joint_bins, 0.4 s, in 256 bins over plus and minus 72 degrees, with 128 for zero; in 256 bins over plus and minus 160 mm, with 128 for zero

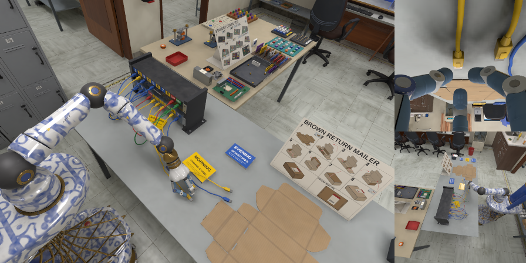R joints -18 77 -59 99 47 24 -13, 482 -347 42, -5 -64 -77, 83 -45 32, 22, tips 0 -19 146, 16 10 147, -16 10 146. Torso joints 584. Base. Camera 167 -582 944, 52 38 -77, 67 -74 8

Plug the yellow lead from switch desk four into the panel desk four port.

131 133 131 125 129 126 130 40 128 128 128 128 128 128 128 128 128 128 128 128 128
